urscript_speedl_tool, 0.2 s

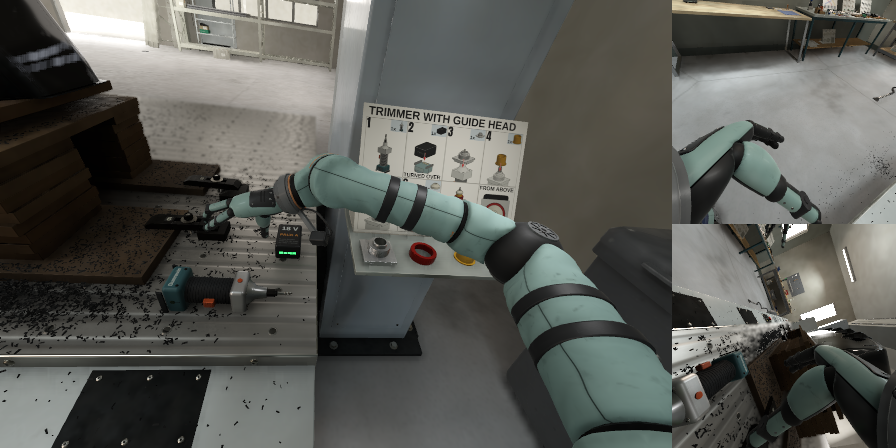R -140 306 375, -41 87 29, -90 -33 -28, 81, tips 13 -10 103, 18 89 104, 3 90 105. L -527 232 -110, -67 67 33, 5 -40 92, 81, tips 13 10 103, 18 -89 104, 3 -89 105. Base. Head -24 20. Camera 486, 7 59 81, 99 -12 0

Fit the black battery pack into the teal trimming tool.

speedl(in_tool([-0.160, -0.260, -0.001, 1.03, -0.14, 0.19]), a=5) # right
rq_move(0) # right
set_thumb([0.000, 0.000, 0.000]) # right
set_index([0.000, 0.000, 0.000]) # right
set_middle([0.000, 0.000, 0.000]) # right
speedl(in_tool([-0.001, 0.001, -0.002, 0.00, 0.00, 0.00]), a=5) # left
rq_move(0) # left
set_thumb([0.000, 0.000, 0.000]) # left
set_index([0.000, 0.000, 0.000]) # left
set_middle([0.000, 0.000, 0.000]) # left
set_base([0.000, 0.000, 0.00])
set_head([0.00, 0.00])
